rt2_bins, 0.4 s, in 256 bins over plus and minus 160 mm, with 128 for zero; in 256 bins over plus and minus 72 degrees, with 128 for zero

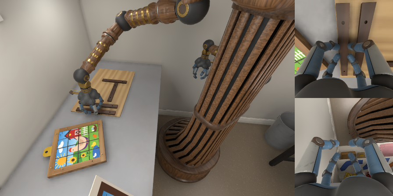R 266 -241 23, 0 0 -100, 1 100 0, 50, tips 0 -35 178, 35 0 179, 0 35 179, -35 0 179. L 377 682 26, 0 0 -100, 100 6 0, 40, tips 0 31 178, 29 -2 178, 2 -29 177, -29 2 177. Base. Camera -362 755 785, 59 -41 -70, -56 -83 2

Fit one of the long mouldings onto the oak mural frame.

0 128 128 128 128 128 128 191 128 128 128 128 128 128 128 128 128 128 128 128 128 128 128 128 128 128 234 128 127 128 126 128 127 129 129 126 129 128 127 128 128 128
